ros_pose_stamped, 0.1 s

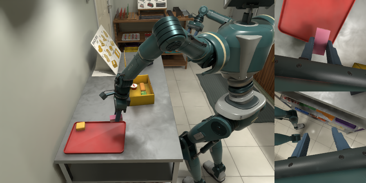R 505 -193 1019, -3 56 -83, 100 3 -2, 55. L 204 604 903, 10 22 -97, 91 -41 0, 29. Base. Camera -419 884 1533, 68 -44 -58, -56 -83 -4
right_pose: {position: {x: 0.5047, y: -0.1927, z: 1.0186}, orientation: {x: -0.667, y: -0.684, z: -0.199, w: 0.217}}
right_gripper: {position: 0.0549}
left_pose: {position: {x: 0.2044, y: 0.6042, z: 0.9033}, orientation: {x: -0.834, y: -0.538, z: -0.103, w: 0.066}}
left_gripper: {position: 0.0293}
base: {forward: 0.0000, left: 0.0000, turn_left: 0.000}

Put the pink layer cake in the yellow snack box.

left_pose: {position: {x: 0.1979, y: 0.5521, z: 0.9083}, orientation: {x: -0.839, y: -0.531, z: -0.104, w: 0.065}}
left_gripper: {position: 0.0275}
